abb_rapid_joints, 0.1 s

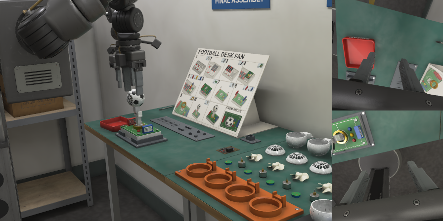R joints 123 14 -107 144 -60 12 30, 322 -122 211, 0 -1 -100, 14 -99 1, 74. L joints 112 43 -117 131 -71 5 94, 411 280 152, 0 0 -100, 99 14 0, 46. Torso joints 725. Base. Camera -32 -1339 469, 34 91 -25, 93 -37 -6
T_ROB_R: MoveAbsJ [122.5,13.8,-107.4,143.7,-59.6,12.2,30.0], vmax, fine, tool0;
T_ROB_R: g_MoveTo 73.6;
T_ROB_L: MoveAbsJ [112.1,42.8,-116.5,131.3,-71.0,4.9,93.9], vmax, fine, tool0;
T_ROB_L: g_MoveTo 46.3;
Set_torso [725.3];
Set_base [0.0,0.0,0.0];

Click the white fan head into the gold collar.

Stop;
